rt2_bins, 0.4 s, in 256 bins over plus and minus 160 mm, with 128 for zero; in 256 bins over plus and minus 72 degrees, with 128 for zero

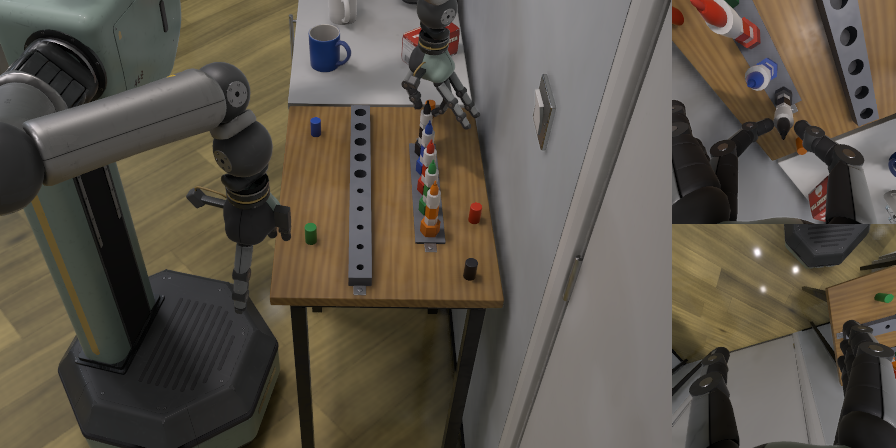R 418 -300 261, 0 0 -100, 0 100 0, 126, tips 0 -75 145, 23 74 147, 0 74 147, -23 74 147. L 580 304 135, 0 0 -100, -94 33 0, 23, tips 0 21 145, 23 -103 129, 0 -20 147, -23 -100 131. Base. Camera 734 -1008 1156, -18 66 -73, 97 25 -1

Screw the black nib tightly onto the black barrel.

0 128 128 128 128 128 128 0 128 128 128 128 128 128 128 128 128 128 128 128 128 128 128 128 128 201 208 128 128 128 128 128 128 128 128 128 128 128 128 128 128 128
